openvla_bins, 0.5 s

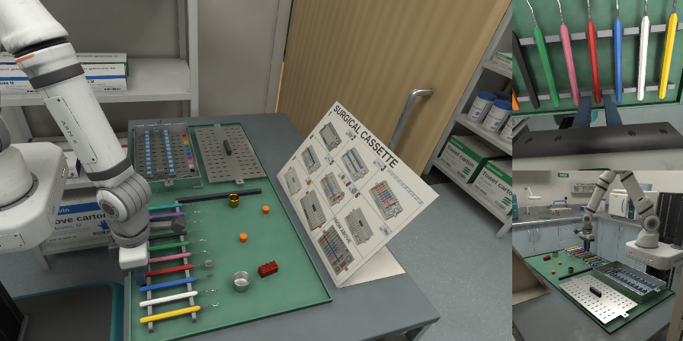R -249 222 685, -10 80 60, 29 60 -75, 20. Base. Camera 640, 10 -79 -60

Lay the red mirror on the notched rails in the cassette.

128 128 128 128 128 128 0 128 128 128
